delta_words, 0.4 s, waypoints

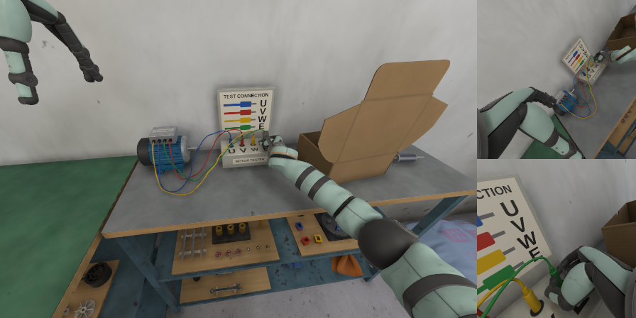R 94 362 607, -60 35 72, 76 -1 65, 0, tips 16 30 89, 15 48 92, 6 38 53. L -216 55 235, 0 100 0, -3 0 -100, 81, tips 13 10 103, 18 -89 104, 3 -90 105. Base. Camera 434, 0 60 80, 100 1 0

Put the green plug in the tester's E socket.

R right 1 near 1 tipaway 0t500498500i500501500m500500500 L right 1 near 1 tipaway 0 B500500500
